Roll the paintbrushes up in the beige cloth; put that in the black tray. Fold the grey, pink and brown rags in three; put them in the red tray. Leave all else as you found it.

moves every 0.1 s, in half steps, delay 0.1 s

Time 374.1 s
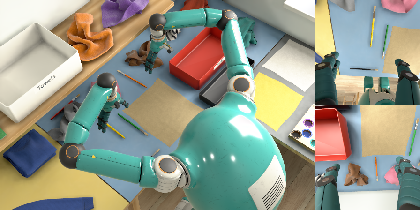C555 R490851564500600501435501424126t500425646i512574647m488574647e562804575 L442853488500600499566500576126t500575645i512426647m488426647e416805419

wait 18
Rt500501500i500499500m500499500 Lt500499500i500501500m500501500
R501506497t500509500i500491500m500491500 L500506500t500491500i500509500m500509500
R501514497t500512500i500488500m500488500 L500512500t500488500i500512500m500512500
R500522496t500511500i500489500m500489500 L500518500t500489500i500511500m500511500
R501528493t500508499i500490499m500490499 L499522503t500492500i500511500m500511500
R502530492t500506500i500489500m500489500 L499524503t500493500i500511500m500511500
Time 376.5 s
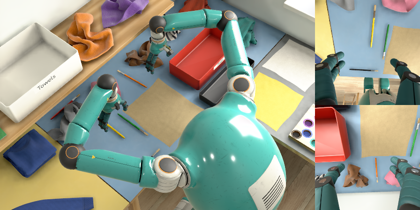C555 R490855563500600501435501424103t500439646i512559647m488559647e562806576 L442856488500600499566500576104t500561646i512440647m488440647e416806419

R502530492t500506500i500489500m500489500 L501524502t500494500i500511500m500511500
R502530492498498501500t500506500i500488500m500488500 L501524502t500494500i500511500m500511500
R502530492t500507500i500489496m500489496 L501524502t500494499i500511496m500511496
R501530493t500508500i500489491m500489491 L500524500t500493500i500511492m500511492
R500530491t500509500i500487485m500487485 L498526501501500502500t500492499i500513485m500513485
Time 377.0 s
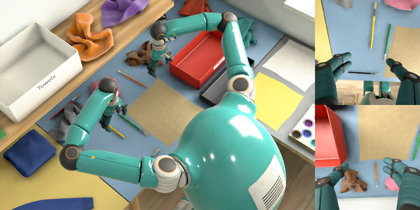C555 R491863561500600500436500424075t500449646i512540643m488540643e563809576 L442863488500600499566500575075t500552646i512459643m488459643e415810419

R500530491t500509497i500489488m500489488 L498526501t500491496i500512487m500512487
R499530494t500509493i500490493m500490493 L499524503t500491493i500511492m500511492
R496530497t500509489i500490497m500490497 L497522506t500491490i500510497m500510497
R491528500500498500500t500512487i500494499m500494499 L494522510t500487487i500506499m500506499
R487526500t500510490i500494499m500494499 L491520512t500489491i500505500m500505500
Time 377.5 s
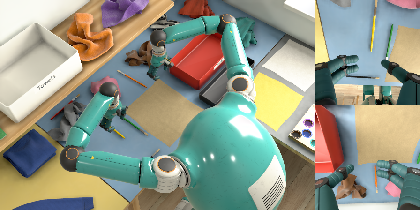C555 R490871559500600500436500423042t500465635i512524631m488524631e562813577 L441869490500600499566501575042t500536635i512476631m488476631e415813420

R485526501t500508495i500496500m500496500 L488518516t500492495i500504500m500504500
R482526505t500506498 L488518516t500495498
R483526507500498500500t500505500i500498500m500498500 L489520517t500495500
R485526506t500507500 L488520516t500493500i500501500m500501500
R484526504t500504499i500499499m500499499 L490518515t500495499
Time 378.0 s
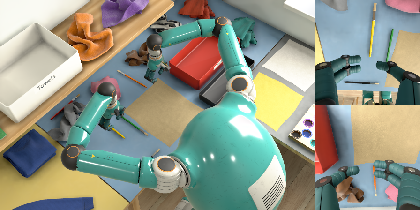C555 R485878560500600500437500423027t500476630i512520631m488520631e557816577 L438875494500600499566501576028t500524630i512480631m488480631e415816423

R482524505t500502500i500499500m500499500 L490516515t500497500
R481522508t500501499i500498499m500498499 L490516515t500499499i500502499m500502499
R480518509t500503499i500496499m500496499 L492514514t500497498i500504498m500505498
R478514510500498500500t500501500i500501500m500501500 L493512513t500499500i500500501m500500501
R474508512t500500501 L494510510t500500501i500499501m500499501
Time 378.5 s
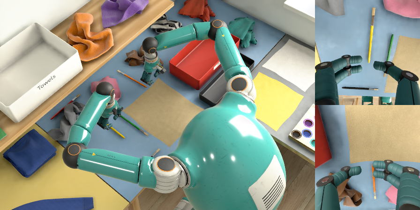C555 R480884563500600500437500422021t500480628i512518630m488518630e552820576 L436879498500600499566501575021t500520628i512482630m488482630e415818426

R474506514i500502501m500502501e481500494 L493508508
R474506514e478498494 L493506508m500499500
R474506514 L496506509m500499500
R474506514 L496508509
R473502517 L494506510
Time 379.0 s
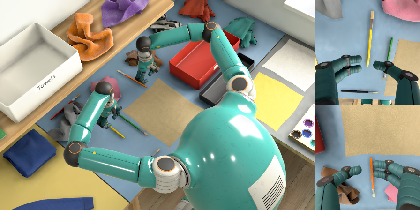C555 R473885567500600500438500422024t500479630i512520630m488520630e546821574 L434881500500600499566501576023t500521629i512481631m488480631e416819428

R472504515 L495506507
R474506514 L495506507
R474506514 L496506509
R475506516501498502500 L496506509
R474506514 L496508509
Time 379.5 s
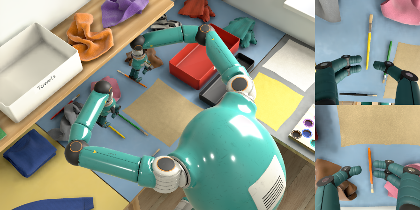C555 R466887571500600500438500421024t500479630i512520630m488520630e539822572 L433882502500600499566501575023t500521629i512480631m488480631e416821430

R474506514 L493508508
R472504515500500500500 L493506508
R474504514 L496506509
R479504512 L497506506
R487504509 L497504504
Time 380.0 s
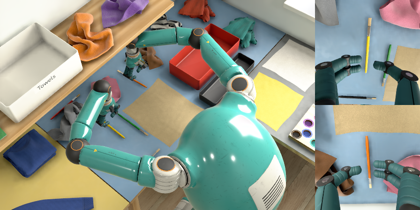C555 R459888575500600500438500421024t500479630i512520630m488520630e532824568 L432884504500600499566501575023t500521629i512480631m488480631e417822432

R493502504 L499502503
hold
hold
hold
R496504502
R493510504
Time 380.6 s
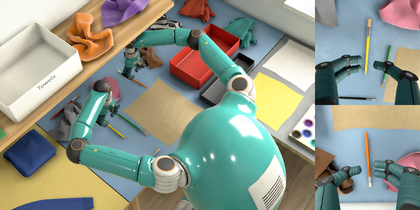C555 R458888575500600500438500421024t500479630i512520630m488520630e531824568 L431885505500600500566501575023t500521629i512480631m488480631e417822432

R489516506500498500500
R488520507
R486520508
R486520508
R489522504
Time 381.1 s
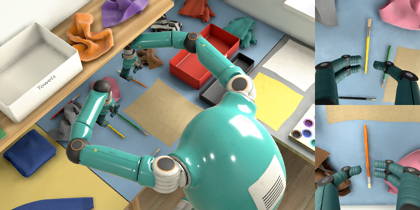C555 R454893577500600500439500421024t500479630i512520630m488520630e527827565 L431885505500600500566501575023t500521629i512480631m488480631e417822432

R493522504
R496518502
R498514501
hold
hold
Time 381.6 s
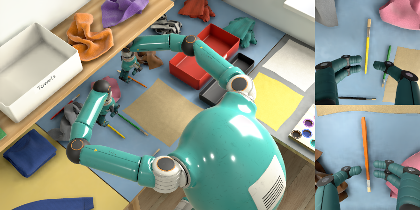C555 R453898578500600500439500421024t500479630i512520630m488520630e526830564 L431885505500600500566501575023t500521629i512480631m488480631e417822432

R500500500
hold
R500502500
R500504500
R500506500
R500506500
R500506500
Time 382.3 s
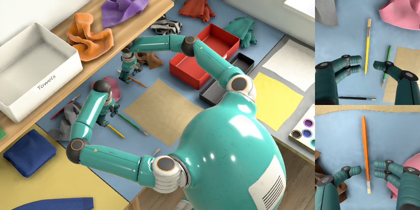C555 R453899578500600500439500421024t500479630i512520630m488520630e525830564 L431885505500600500566501575023t500521629i512480631m488480631e417822432

R500508500
R500508500
R500506500
R500506500
R500506500
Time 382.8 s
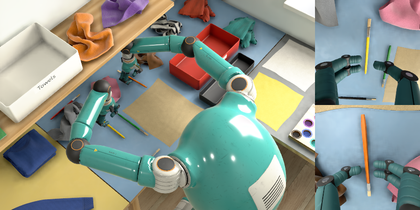C555 R453901578500600500439500421024t500479630i512520630m488520630e525831564 L431885505500600500566501575023t500521629i512480631m488480631e417822432

R500506500
R500506500
R500508500
R500508500
R500500500
hold
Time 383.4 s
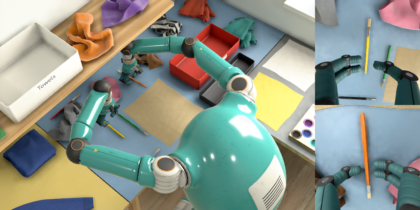C555 R453902578500600500439500421024t500479629i512520630m488520630e525832563 L432884505500600500566500575023t500521629i512480631m488480631e417822432

hold
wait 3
Rt500505500i500496500m500496500
Rt500506500i500495500m500495500
Ri500495500m500495500
Rt500503500i500495500m500495500
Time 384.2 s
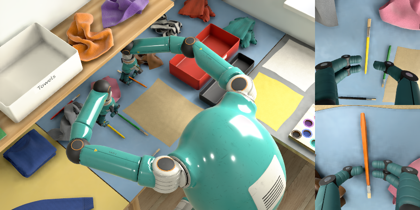C555 R453902578500600500439500421015t500484629i512516631m488516630e525832563 L431885505500600500566501575023t500521629i512480631m488480631e417822432

R500502500t500502500i500495500m500495500
Rt500502500i500495500m500495500
Rt500503500i500495500m500495500
R500504500t500504500i500495500m500495500
Rt500499500i500499500m500499500
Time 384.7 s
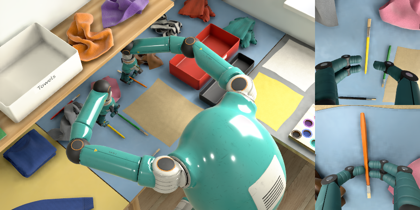C555 R453902578500600500439500421006t500487630i512509631m488510631e525832563 L431884505500600500566500575023t500521629i512480631m488480631e417822432

R500504500t500501499i500499499m500499499
Rt500502498i500498498m500498498
R500502500
Rt500503499
hold
R500502500
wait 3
R500494500
R500486500
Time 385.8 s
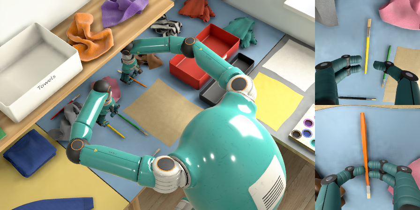C555 R453902578500600500439500421006t500487629i512509630m488509630e525832563 L431885505500600500566501575023t500521629i512480631m488480631e417822432

R501482502
R500480500
R500480500
R500482500
R500482500
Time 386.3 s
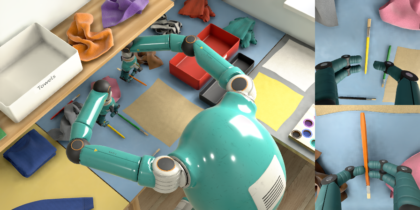C555 R453897578500600500439500421006t500487629i512509630m488509630e526829564 L431885505500600500566500575023t500521629i512480631m488480631e417822432

R500482500
hold
hold
R500500500
hold
R501498497500498500500
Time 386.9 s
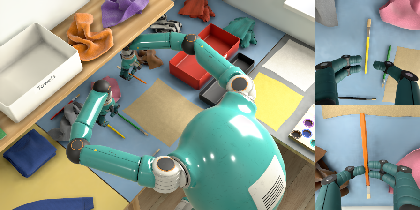C555 R453894578500600500439500421006t500487629i512509630m488509630e526828564 L431885505500600500566501575023t500521629i512480631m488480631e417822432

R512496489500496500500
R524492478500492500500
R538488461500488500500
R548484451500484500500
R553482446500482500500
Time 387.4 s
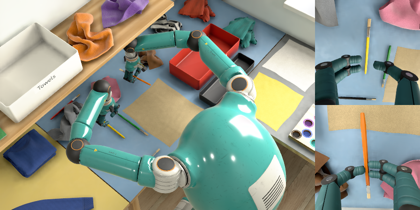C555 R461892570500600501447500415006t500487629i512509630m488509630e535825570 L431885505500600500566500575023t500521629i512480631m488480631e417822432

R553482446499482498500
R548486451499480498500
R544490455497476499500
R539496458497472499500
R533500461499470498500
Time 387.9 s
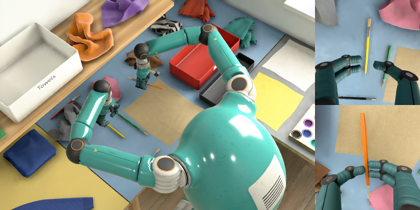C555 R473888557500600500465500406006t500487629i512509630m488509630e545823574 L431885505500600500566500575023t500521629i512480631m488480631e417822432

R530500463500470500500
R528500464500468500500
R530500463500468500500
R531500465499470498500
R531500465499470498500e514492504
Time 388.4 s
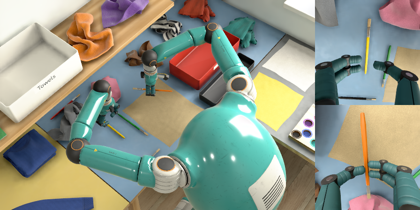C555 R481888547500600500494500400006t500487629i512509630m488509630e550822575 L431885505500600500566500575023t500521629i512480631m488480631e417822432

R530500463500468500500e511492503
R530500463500468500500e511494503
R528500464499468498500
R528498464499468498500
R530500463500470500500
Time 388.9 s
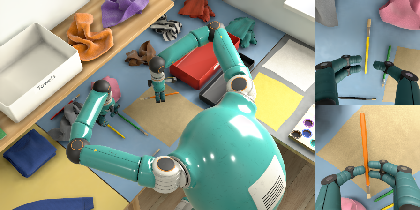C555 R489888537500600500524500403006t500487629i512509630m488509630e552821576 L431884505500600500566500575023t500521629i512480631m488480631e417822432

R531500465498470501500
R530500463498468501500
R530500463500468500500
R531502465499470498500
R531502465499470498500
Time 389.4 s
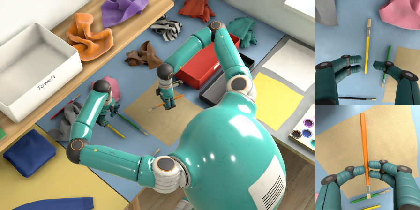C555 R498888527500600500551500414006t500487629i512509630m488509630e553821576 L431885505500600500566500575023t500521629i512480631m488480631e417822432

R532502462500470500500
R534510458500470500500e493502499
R538520457499472498500e486508496
R537530459500478500500
R534540463500482500500
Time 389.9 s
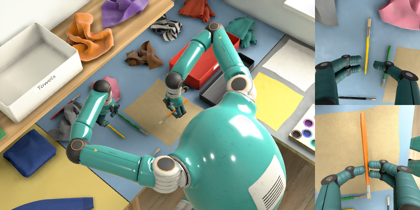C555 R507892516500600500571500430006t500487629i512509630m488509630e550824575 L431885505500600500566500575023t500521629i512480631m488480631e417822432

R526538472500488500500
R515530482500492500500
R505516493
R502506499
hold
